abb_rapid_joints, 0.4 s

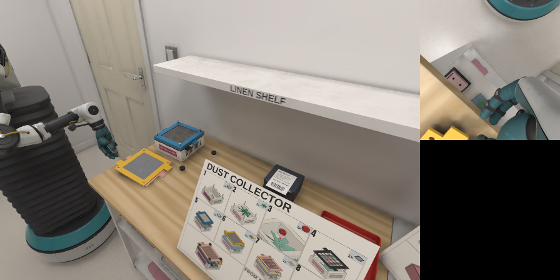R joints -21 39 119 15 -91 -90, 276 -477 46, 25 -80 -54, -16 52 -84, 20, tips 15 29 125, 24 64 126, 6 64 126, -10 40 66, -22 39 59. Torso joints 376. Base. Camera 80 -1375 647, 56 62 -55, 74 -67 -1
MoveAbsJ [-20.8,38.8,119.1,15.3,-91.2,-90.1], vmax, fine, tool0;
g_MoveTo 20.0;
Set_thumb [14.9,29.4,124.5];
Set_index [23.6,64.3,125.7];
Set_middle [5.9,64.5,125.6];
Set_ring [-9.6,40.2,65.6];
Set_little [-21.6,39.3,59.3];
Set_torso [375.8];
Set_base [0.0,0.0,0.0];

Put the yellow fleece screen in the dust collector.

MoveAbsJ [-27.1,48.6,119.7,24.5,-85.1,-82.4], vmax, fine, tool0;
g_MoveTo 20.2;
Set_thumb [15.0,29.6,124.5];
Set_index [23.5,64.1,125.7];
Set_middle [5.8,64.2,125.6];
Set_ring [-9.7,40.3,64.8];
Set_little [-21.4,39.3,59.0];
Set_base [0.1,0.2,0.0];
